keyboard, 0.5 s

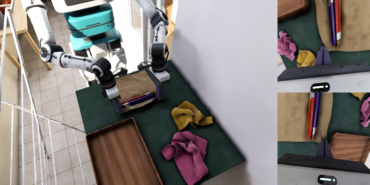R -114 738 410, 20 95 -25, 36 -31 -88, 2. L 88 738 488, 8 95 -29, -36 30 88, 2. Base. Camera 784, -3 82 57, 100 3 0

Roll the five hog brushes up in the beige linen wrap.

R> a9 r13 w24 k5 l2 L> a9 r13 w24 k5 l2
